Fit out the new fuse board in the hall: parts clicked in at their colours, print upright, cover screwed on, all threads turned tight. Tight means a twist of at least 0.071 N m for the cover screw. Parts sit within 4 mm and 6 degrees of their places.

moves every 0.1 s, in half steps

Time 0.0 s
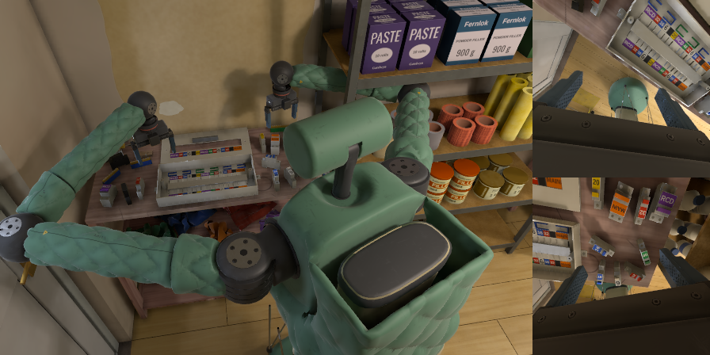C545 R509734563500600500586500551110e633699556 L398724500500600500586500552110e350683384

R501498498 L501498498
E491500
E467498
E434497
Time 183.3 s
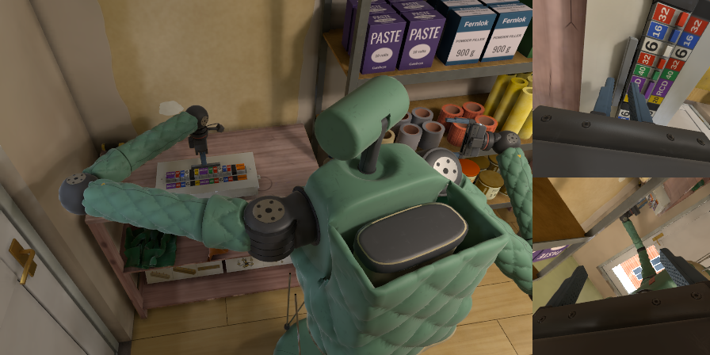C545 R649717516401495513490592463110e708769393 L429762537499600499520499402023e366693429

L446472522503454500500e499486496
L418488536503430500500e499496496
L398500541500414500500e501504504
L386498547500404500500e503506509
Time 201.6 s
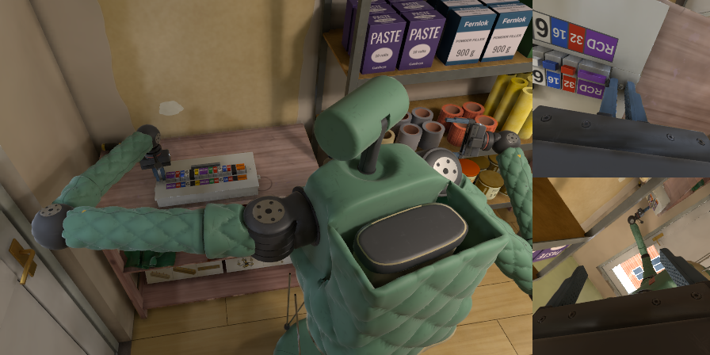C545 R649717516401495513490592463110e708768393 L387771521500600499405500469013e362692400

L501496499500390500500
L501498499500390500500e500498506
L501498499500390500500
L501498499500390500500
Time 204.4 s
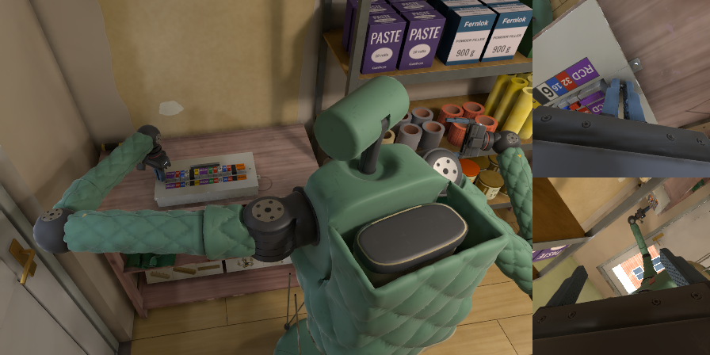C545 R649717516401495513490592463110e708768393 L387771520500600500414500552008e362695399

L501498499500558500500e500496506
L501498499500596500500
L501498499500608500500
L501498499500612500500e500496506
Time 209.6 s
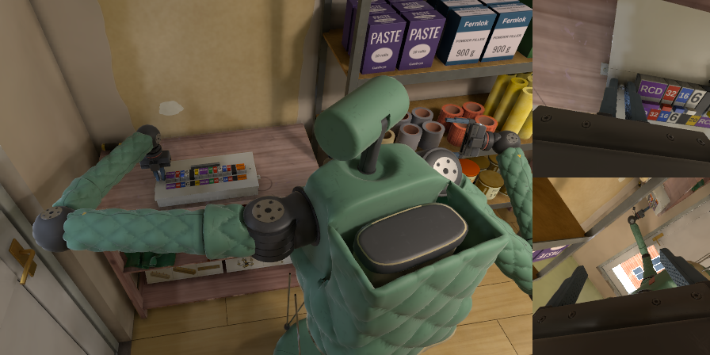C545 R649717516401495513490592463110e708768393 L387771521500600500598500522013e362694399

L501498499500392500500e500498506
L501498499500390500500
L501498499500390500500
L500498497500390500500e500500503
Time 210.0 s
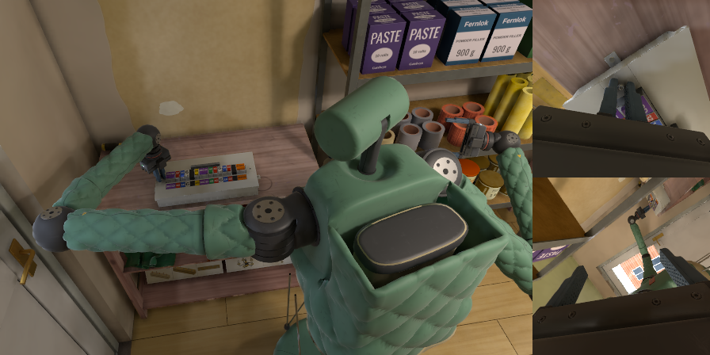C545 R649717516401495513490592463110e708769393 L387771521500600500553500585013e362694399

L500498497501390501500
L499498499501388501500
L501498499500390500500
L503498500500388500500e500502506
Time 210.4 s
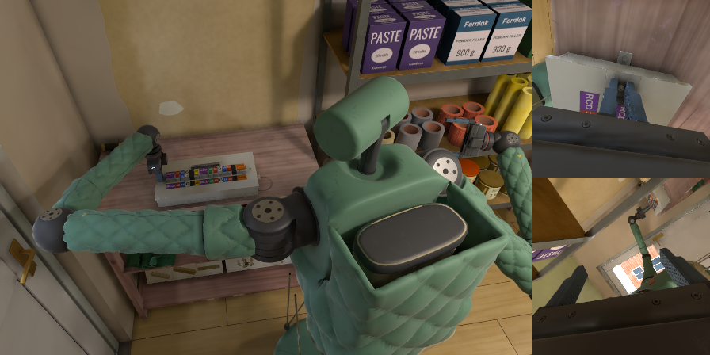C545 R649717516401495513490592463110e708769393 L386771520500600500476500597013e362695399

L503498500500388500500
L501498499500390500488
L501498499500416500500e500502503
L503498497500458500500
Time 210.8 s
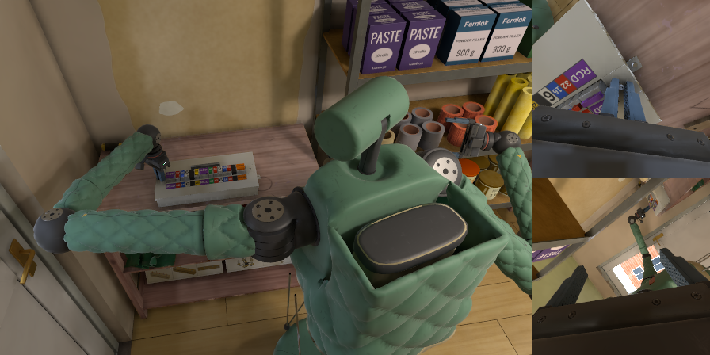C545 R649717516401495513490592463110e708769393 L387771521500600499417500556008e362695399

L501498499500514500500
L501498499500568500500
L501498499500602500500e500496506
L501498499500610500500
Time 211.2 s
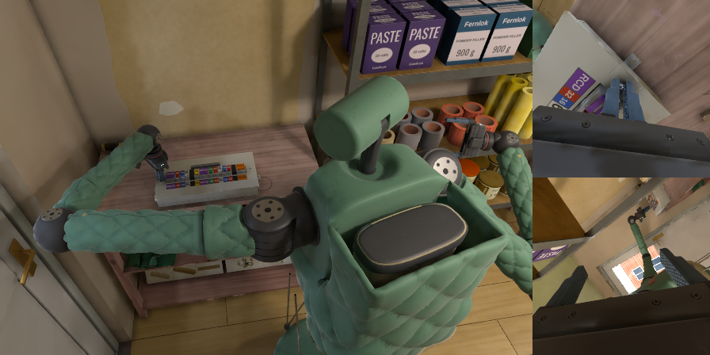C545 R649717516401495513490592463110e708768393 L387771521500600499442500582008e362695399

L501498499500612500500
L501498499500612500500e500500503
L501498499500610500500
L501498499500612500500e500496506
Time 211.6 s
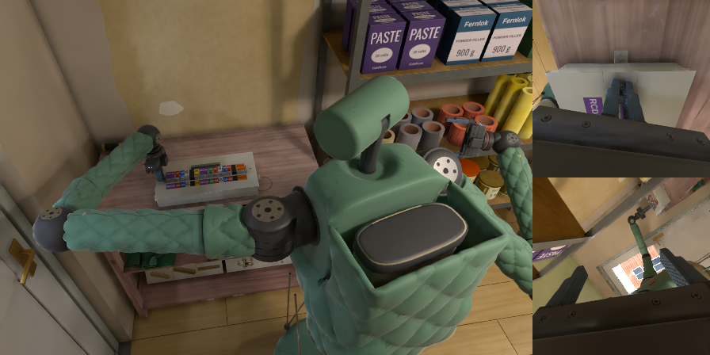C545 R649716516401495513490592463110e708768393 L387771521500600500518500598008e362694399

L501498499500612500500
L501498499500610500500
L501498499500610500500e500496506
L500498497500610500500
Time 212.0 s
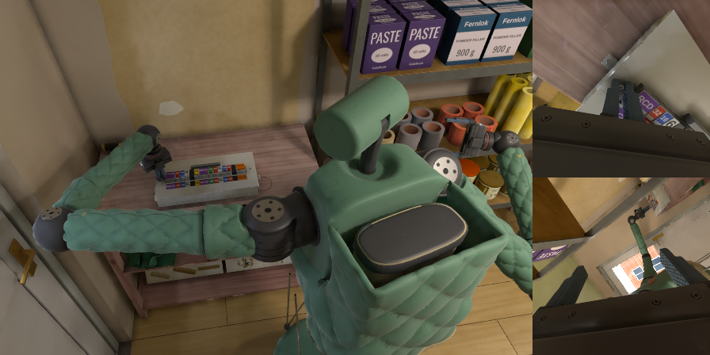C545 R649717516401495513490592463110e708768393 L387771521500600500584500555008e362694399

L500498497500610500500
L500498497500612500500e500500503
L500498497500610500500
L500498497500612500500e500496506
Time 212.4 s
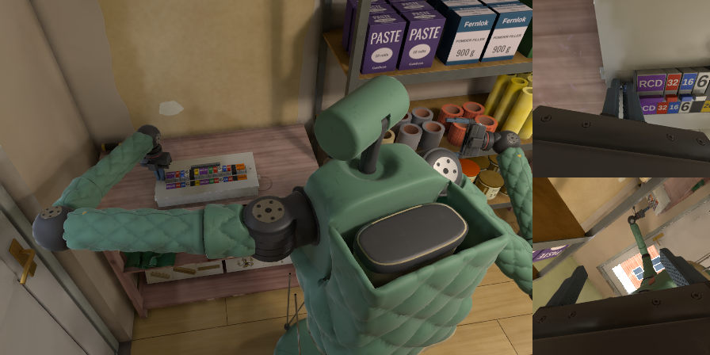C545 R649717516401495513490592463110e708768393 L387771521500600500597500478008e362693399

L500498497500610500500
L500498497500610500500
L500498497500612500500e500494506
L500498497500612500500
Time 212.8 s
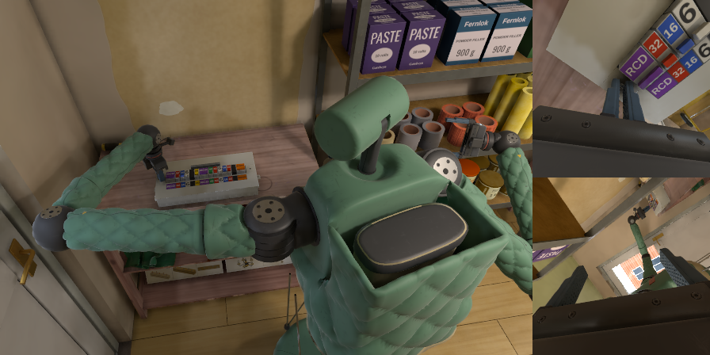C545 R649717516401495513490592463110e708768393 L387771521500600500551500414008e362693399

L500498497500610500500
L500498497500610500500
L500498497500608500500e500496506
L500498497500610500500
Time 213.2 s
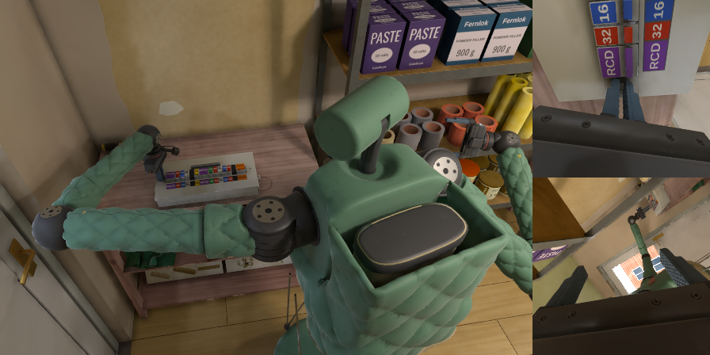C545 R649717516401495513490592463110e708768393 L387771521500600500476500403008e362692399

L500498497500614500500
L500498497500614500500e500498506
L500498497500610500500
L501498499500608500500
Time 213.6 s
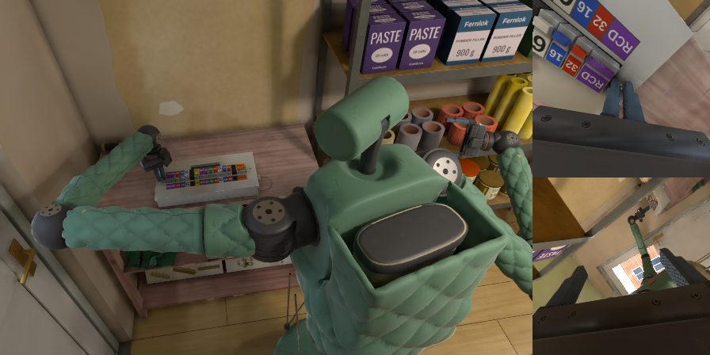C545 R649717516401495513490592463110e708769393 L387771521500600500413500450008e362692399

L501498499500606500500
L501498499500568500500e500496506
L500498497500526500500
hold
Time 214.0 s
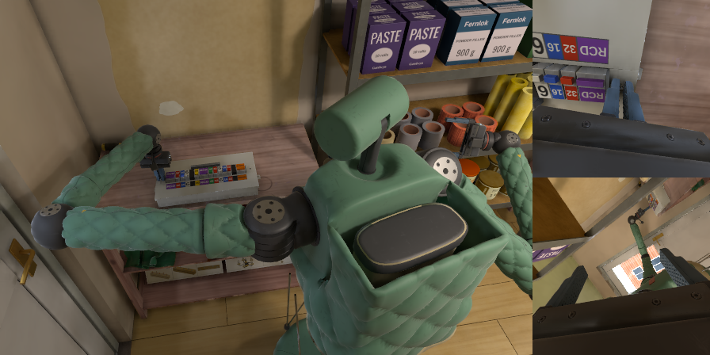C545 R649716516401495513490592463110e708768393 L387771521500600500400500498008e362691400

hold
L501498499500500500510
L501498499500496500505
L501498499500458500500
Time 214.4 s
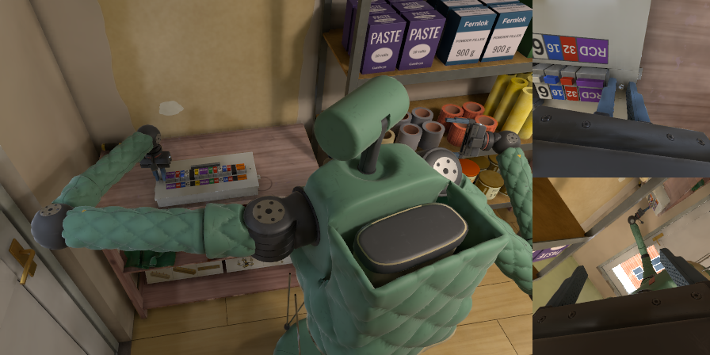C545 R649717516401495513490592463110e708768393 L387771521500600500400500498016e362691400

L501498499500416500500
L501498499500394500500e500500506
L500498497500390500500
L501498499500388500500
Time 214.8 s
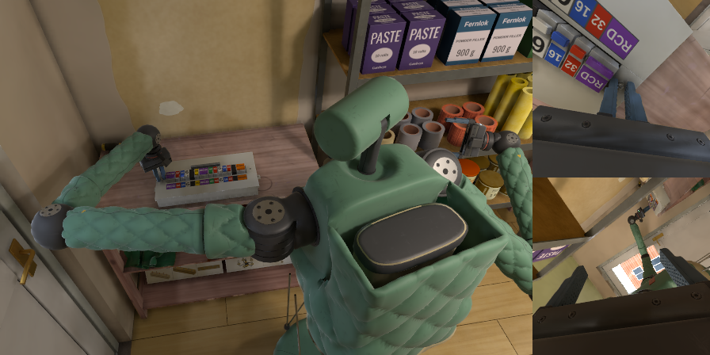C545 R649717516401495513490592463110e708769393 L387771521500600500424500435013e362692399

L501498499500388500500
L501498499500392500500e500498506
L501498499500390500500
L501498499500388500500
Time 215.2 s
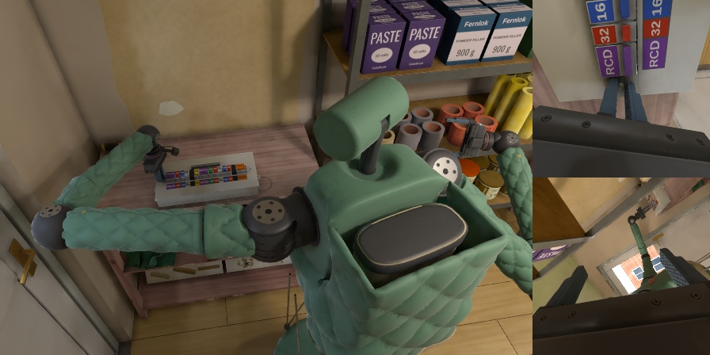C545 R649717516401495513490592463110e708769393 L387771520500600500494500400013e362692399

L501498499500388500500e500504503
L501498499500390500500
L501498499500390500500
L501498499500392500500e500498506
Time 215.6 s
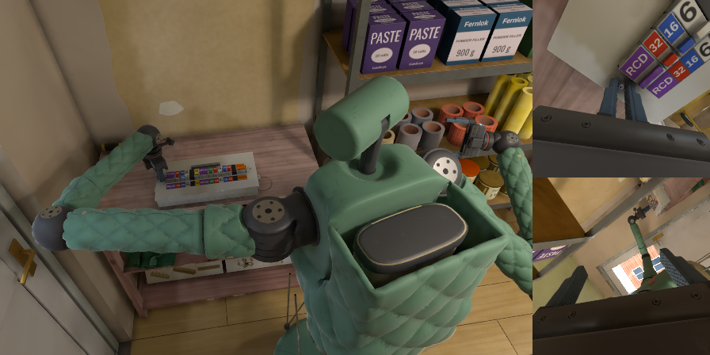C545 R649717516401495513490592463110e708769393 L387771521500600500568500426013e362693399

L501498499500388500500
L501498499500388500500
L501498499500390500500
L500498497500390500500e500500503
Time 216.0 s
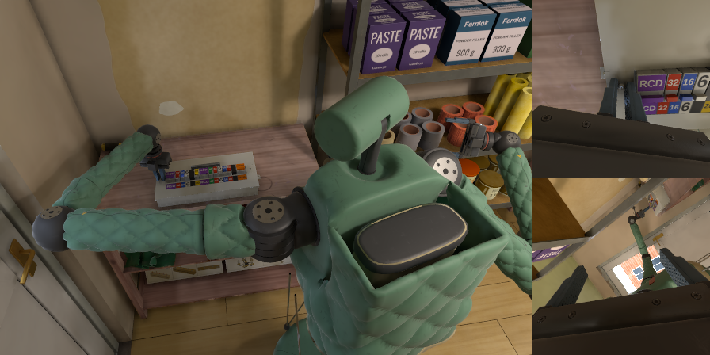C545 R649717516401495513490592463110e708769393 L387771521500600500600500498013e362694399

L500498497500390500500
L501498499500390500500
L501498499500390500500e500500506
L501498499500390500500
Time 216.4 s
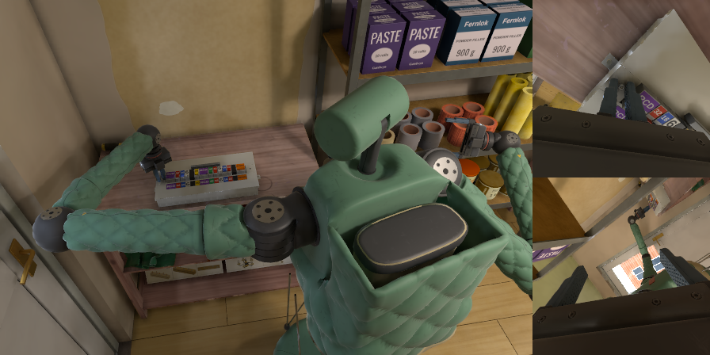C545 R649717516401495513490592463110e708769393 L387771520500600500571500570013e362694399

L501498499500388500500
L501498499500390500500
L500498497501390501500e500498503
L499498499501390501500
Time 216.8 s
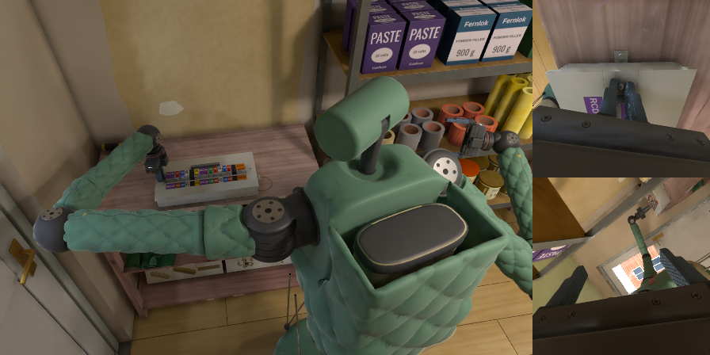C545 R649717516401495513490592463110e708769393 L387771521500600500500500600013e362694399

L499498499500388500500
L501500499500390500500
L503498500500388500500e500500506
L501498499500408500488
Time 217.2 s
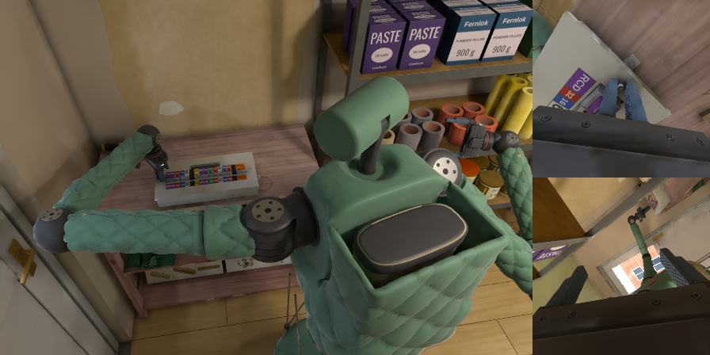C545 R649717516401495513490592463110e708769393 L387771520500600500427500568013e362695399

L503498500500450500500
L501500499501500501500
L501500499501558501500
L501500499500598500500e500498506
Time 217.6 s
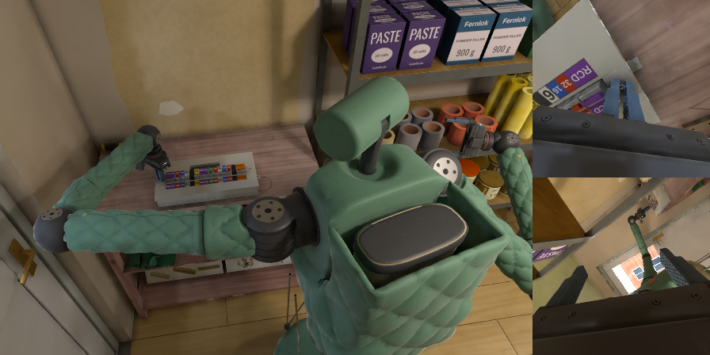C545 R649717516401495513490592463110e708769393 L387771521500600500424500565008e362695399

L501498499500612500500
L501498499500614500500
L501498499500612500500e500496506
L501498499500614500500
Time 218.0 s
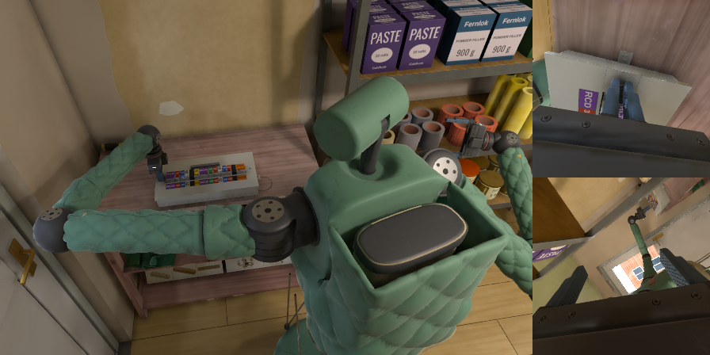C545 R649717516401495513490592463110e708769393 L387771521500600500493500600008e362694399

L501498499500614500500
L501498499500610500500
L501498499500610500500e500496506
L501498499500612500500
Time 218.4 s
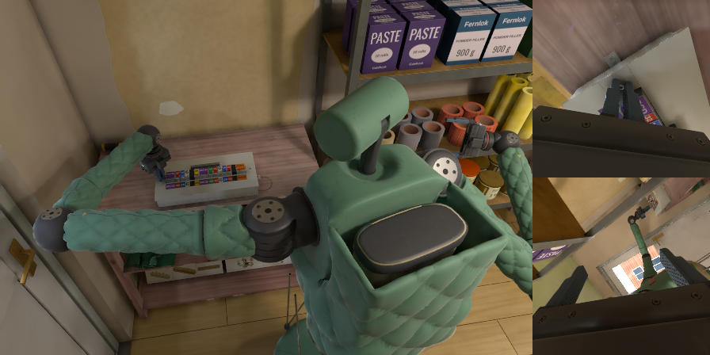C545 R649717516401495513490592463110e708769393 L387771521500600500567500574008e362694399

L501498499500612500500
L501498499500610500500e500496506
L501498499500612500500
L501498499500612500500
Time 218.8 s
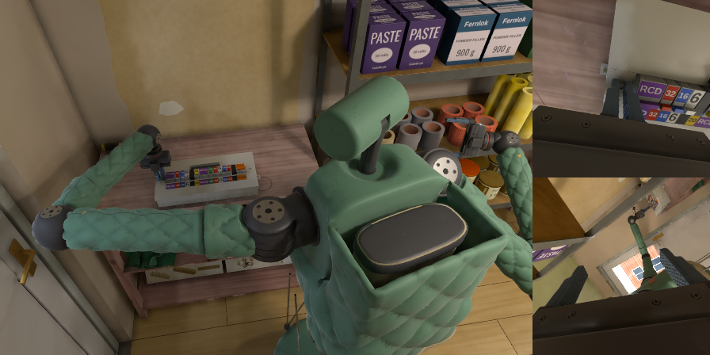C545 R649717516401495513490592463110e708768393 L387771521500600500600500502008e362693399

L500498497500610500500
L500498497500612500500e500498503
L500498497500614500500
L500498497500612500500e500496506
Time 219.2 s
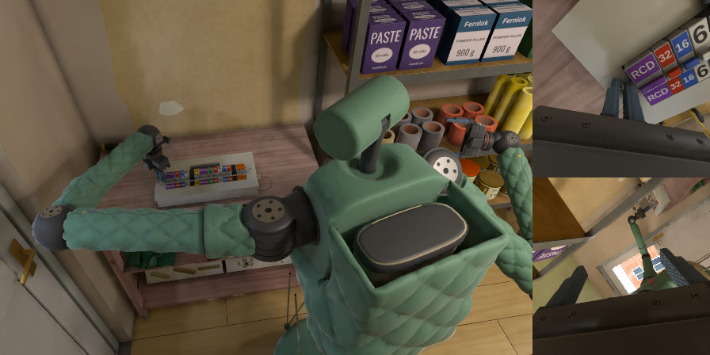C545 R649717516401495513490592463110e708768393 L387771521500600500571500429008e362693399

L500498497500610500500
L500498497500610500500
L500498497500610500500e500494506
L500498497500610500500
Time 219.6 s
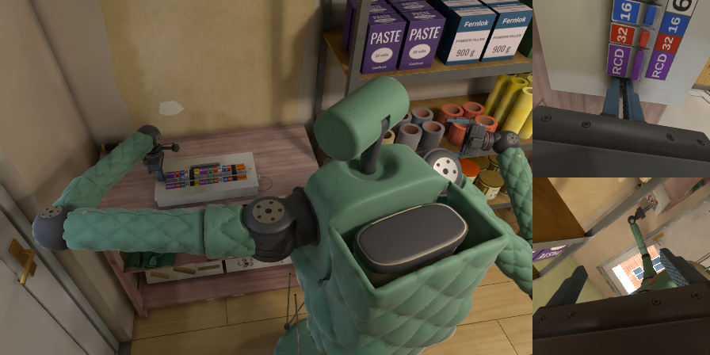C545 R649717516401495513490592463110e708769393 L387771521500600500499500400008e362693399

L501498499500612500500
L501498499500612500500
L501498499500612500500e500496506
L501498499500606500500
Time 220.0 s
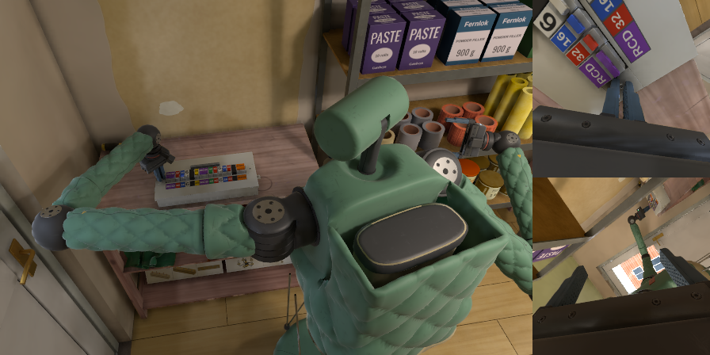C545 R649717516401495513490592463110e708768393 L387771521500600500434500424008e362692399

L501498499500566500500
L501498499500528500500
hold
hold
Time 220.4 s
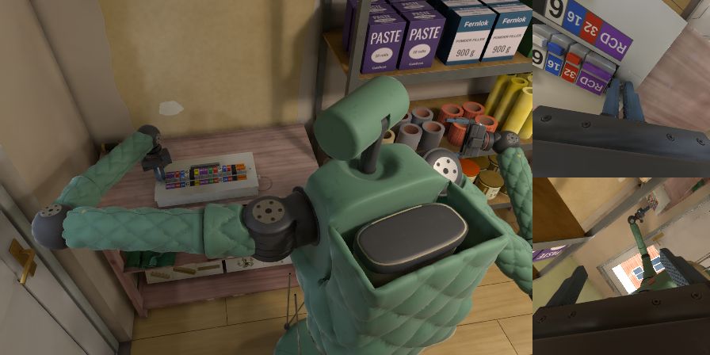C545 R649717516401495513490592463110e708768393 L387771521500600500411500455008e362692400

L501498499500530500500
L501498499500558500500
L501498499500572500500e500498506
L501498499500568500500
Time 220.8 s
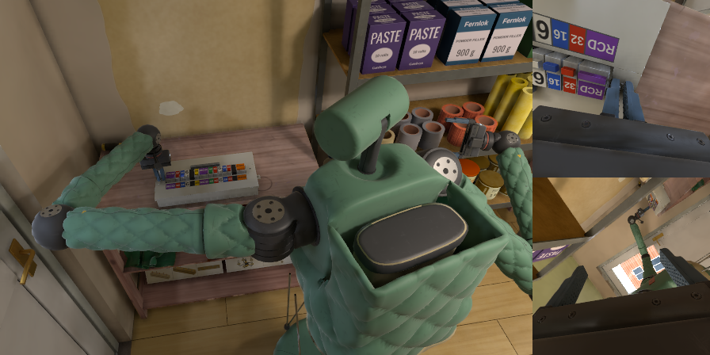C545 R649717516401495513490592463110e708768393 L387771521500600500401500487008e362692400

L501498499500544500500
L501498499500518500500
hold
hold
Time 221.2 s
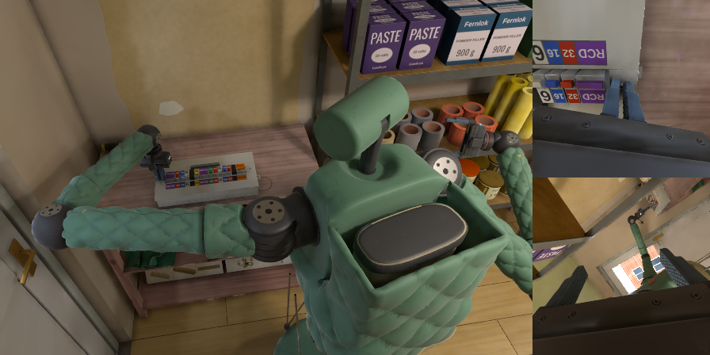C545 R649717516401495513490592463110e708768393 L387771521500600500400500506008e362692400

L501498499500500500510
L501498499500500500505
hold
hold
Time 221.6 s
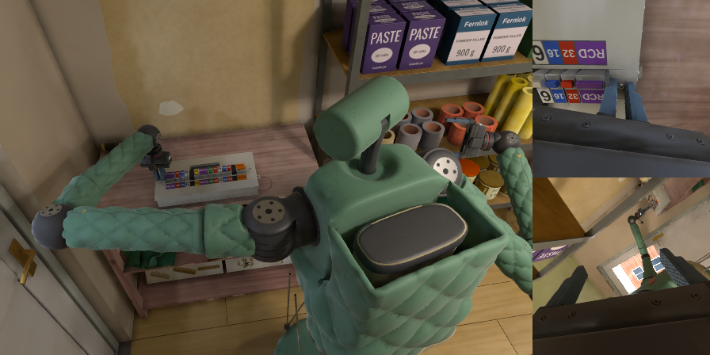C545 R649717516401495513490592463110e708768393 L387771521500600500400500506013e362692400

hold
hold
L501490499
L501474499
L499454501500496500500
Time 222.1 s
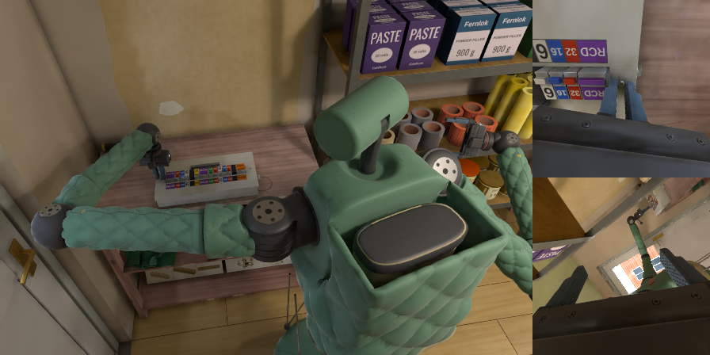C545 R649717516401495513490592463110e708769393 L387768521500600500400500506013e362692399

L493442510500490500500e499480507
L477448531500472500500
L456470558500446500500
L438492580500424500511
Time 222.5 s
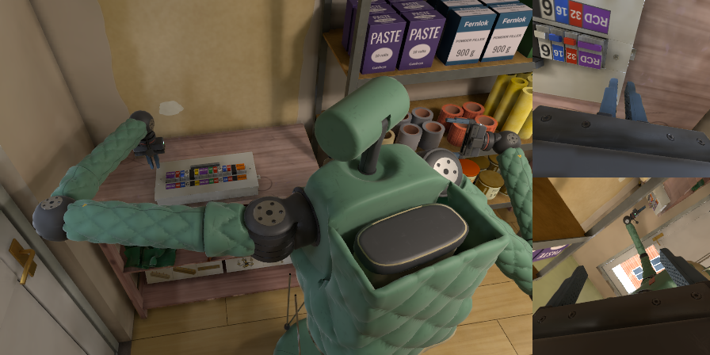C545 R649717516401495513490592463110e708768393 L380760529501600500402501478013e362689404

L424498597501410501500e509500589
L420496604501404501500e515498601
L418496605501402501500e520500606
L420494604501400501500e526504612
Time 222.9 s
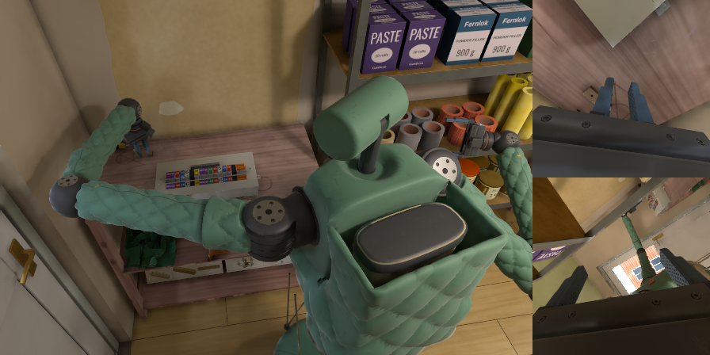C545 R649717516401495513490592463110e708769393 L363761551501600500438500421024e365689423

L418494605500400503500e534504621
L423498601500404503500e540506621
L430504591500414503500
L443512573503430503500
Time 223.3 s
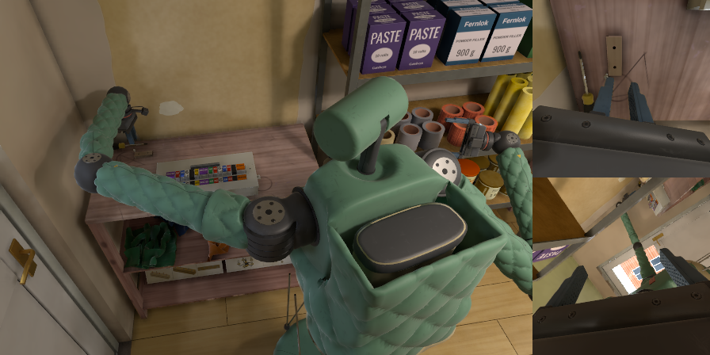C545 R649717516401495513490592463110e708769393 L348761571501600499500499400024e372690446

L464522546503454503500
L481524518501478501500
L493510504501492501500
L499500499
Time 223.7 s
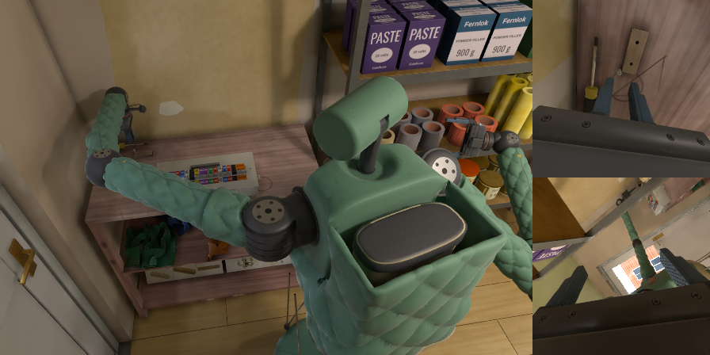C545 R649717516401495513490592463110e708769393 L344765576500600500515500401024e376693454

hold
hold
L497510500
L494522503
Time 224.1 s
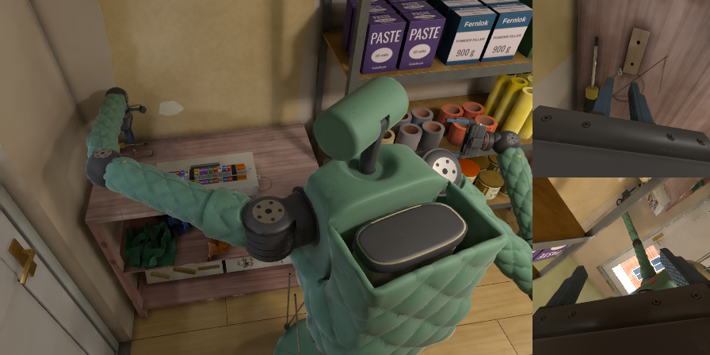C545 R649717516401495513490592463110e708769393 L344767576500600500515500401024e376693455

L496542501
L499554499500498500500e513526521
L500554497
L500542497500500500497
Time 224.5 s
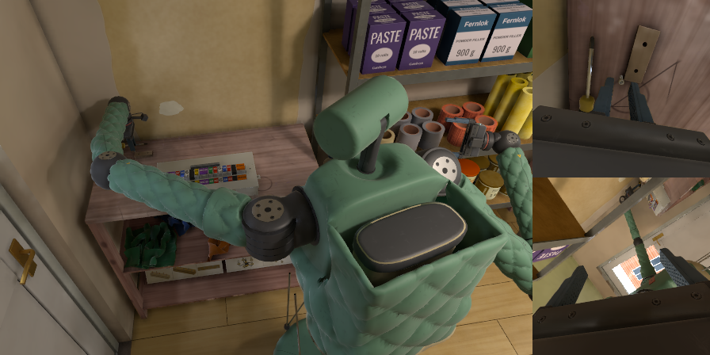C545 R649717516401495513490592463110e708769393 L343778576500600500516500401024e378698457

L501524499
L503510497500500500476
hold
hold
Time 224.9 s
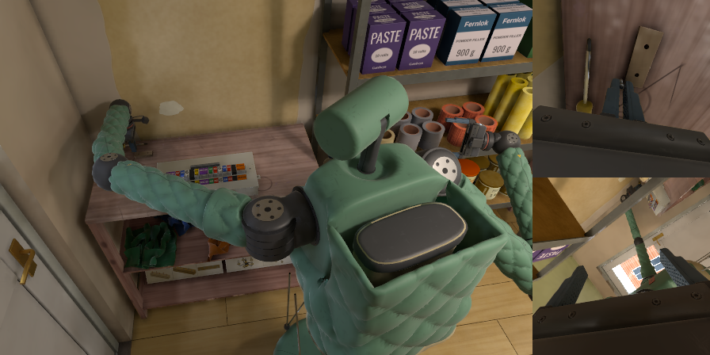C545 R649717516401495513490592463110e708769393 L343780576500600500516500401008e378700457

hold
L499496499
L499478499
L501454499
L503416497e499462499
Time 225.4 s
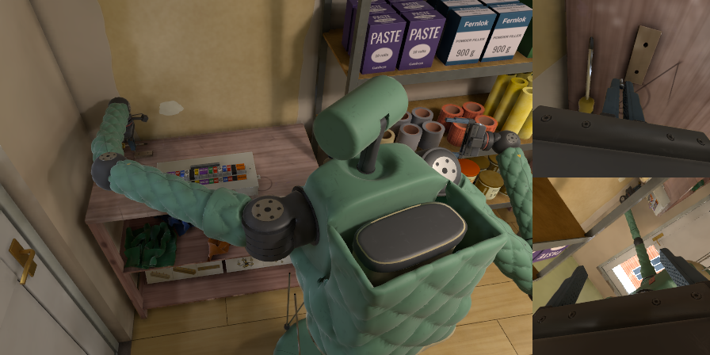C545 R649717516401495513490592463110e708769393 L343776577500600500516500401008e377698457

L507394496501498501500
L524400490500486500500
L550432482500468500500
L581464474500448500500e483482469
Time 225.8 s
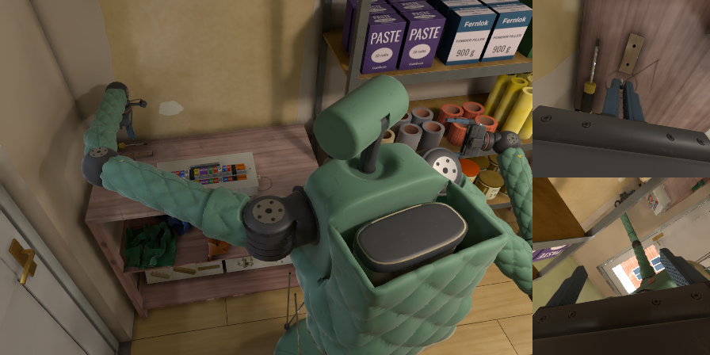C545 R649717516401495513490592463110e708768393 L348758575499600500526500404008e375689451

Re506496509 L606486466499430499500e482486462
L621498460499424499500e485494465
L623498457499420499500e488498467
L625496459500420497500e490494473
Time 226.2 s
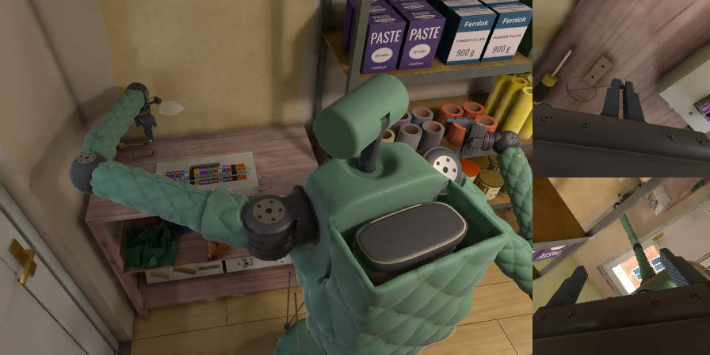C545 R649717516401495513490592463110e708768392 L371757568499600500571501430008e371687442

L628498459500418497500e493496482
L626498460500420497500e496496487
L626498460499418499500
L628500459499418499500
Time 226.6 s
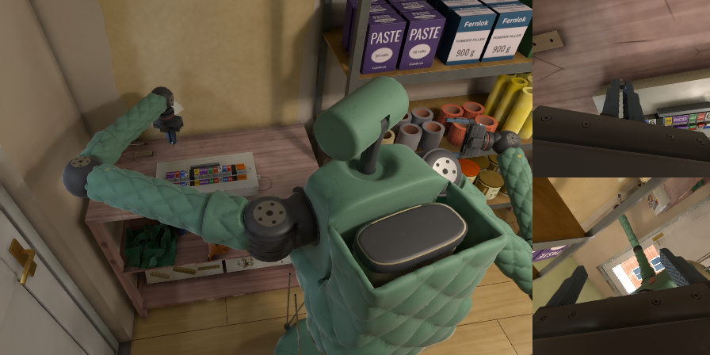C545 R649717516401495513490592463110e708769393 L398757559500600500598500482008e369685437

L626498460501418499500
L626498460501418499500e504496513
L628498459500418497500
L629498457499418499500
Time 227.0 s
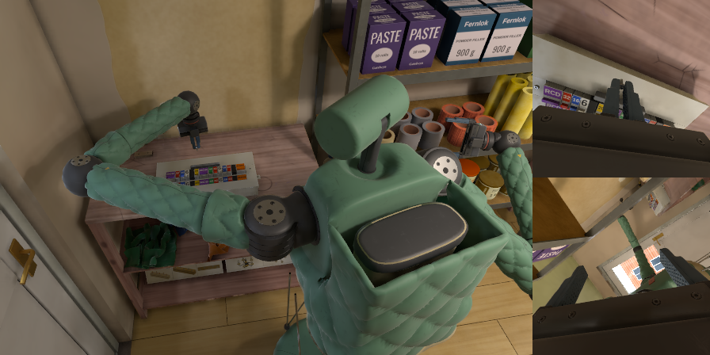C545 R649716516401495513490592463110e708768393 L424756551500600500592500539008e369684438

L629502457499418499500
L628498459500416500500e514498537
Re504502507 L628498459501416499500e518496544
L628498459500418497500e521500550
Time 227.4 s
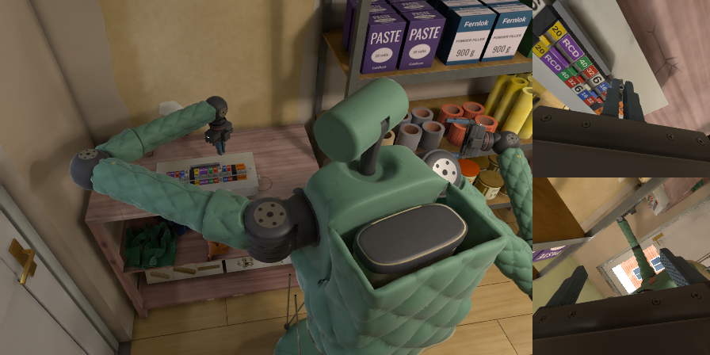C545 R649717516401495513490592463110e708769393 L451757542499600500553500585008e372685445

L619498462500422497500
L608514461499428499500
L589520468500440500500
L551534481500464500500
